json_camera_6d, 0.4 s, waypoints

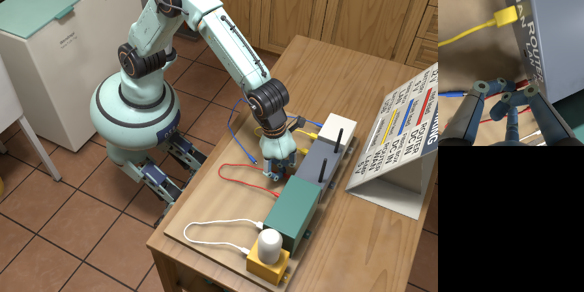R 173 70 1140, 24 71 66, 16 64 -75, 8, tips 0 0 137, -17 -10 95, -11 11 138. Base. Camera 1825, -3 -65 -76
{"arm": {"position": [0.173, 0.070, 1.140], "rotation": [0.958, -0.285, -0.039, 0.160, 0.641, -0.751], "gripper": 0.008, "thumb": [0.000, 0.000, 0.137], "index": [-0.017, -0.010, 0.095], "middle": [-0.011, 0.011, 0.138]}, "base": [0.000, 0.000, 0.000]}

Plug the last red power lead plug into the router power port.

{"arm": {"position": [0.173, 0.073, 1.140], "rotation": [0.956, -0.288, -0.047, 0.156, 0.639, -0.754], "gripper": 0.008, "thumb": [0.000, 0.011, 0.128], "index": [-0.017, -0.010, 0.095], "middle": [-0.005, 0.000, 0.133]}, "base": [0.000, 0.000, 0.000]}
